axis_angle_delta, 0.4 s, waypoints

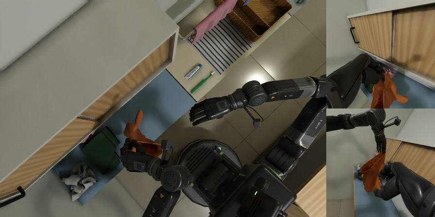R 410 -90 343, 15 56 -81, 44 70 56, 39, tips 15 20 124, 21 74 125, 4 74 125, -13 75 122, -28 77 109. L 538 148 423, 55 -19 -81, -57 -79 -20, 0, tips 15 -42 124, 21 -53 127, 4 -47 125, -12 -47 122, -28 -49 110. Base. Camera 476 50 1179, 8 -9 -99, -71 -70 0

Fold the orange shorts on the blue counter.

right position: 0.0 0.0 0.0; rotation: -0.07 -0.75 0.65 0.8; gripper: 3.9; thumb: 0.0 0.0 0.0; index: 0.0 0.0 0.0; middle: 0.0 -0.1 0.0; ring: 0.0 0.0 0.0; little: 0.0 0.0 0.0
left position: 0.1 0.0 0.1; rotation: -0.46 -0.89 -0.03 0.1; thumb: 0.4 -3.2 -1.6; index: -0.2 2.2 -0.9; middle: 0.1 0.9 -0.5; ring: 0.0 0.0 0.0; little: 0.0 0.0 0.0
